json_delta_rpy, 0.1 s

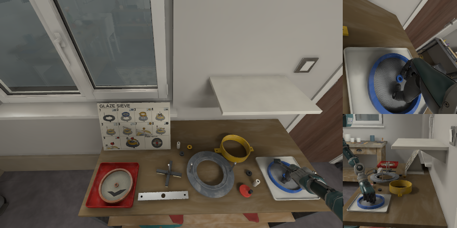R 429 -641 4, 0 -1 -100, 64 -77 1, 17, tips 17 23 106, 17 67 107, 7 43 75, -10 40 66, -21 39 60. Base. Camera 134 -10 820, 70 -3 -71, -4 -100 0

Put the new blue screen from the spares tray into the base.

{"arm": {"position": {"x": -0.4, "y": 0.5, "z": -0.6}, "grip": 0.19, "index": {"index_x": 0.1, "index_y": -1.2, "index_z": 0.1}}}
